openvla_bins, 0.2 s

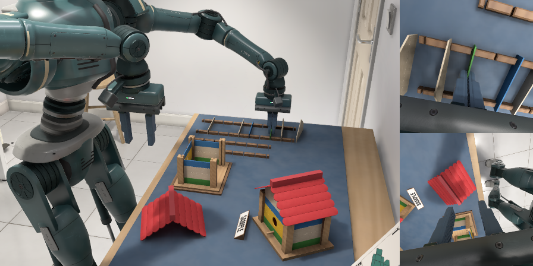R -127 10 962, 3 85 52, -97 -10 21, 40. L 236 -11 1490, 1 90 44, -97 -9 21, 1. Base. Camera 1513, -1 -90 -44

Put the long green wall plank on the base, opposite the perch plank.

128 128 128 128 128 128 94 128 116 122 128 128 128 0 128 128 128
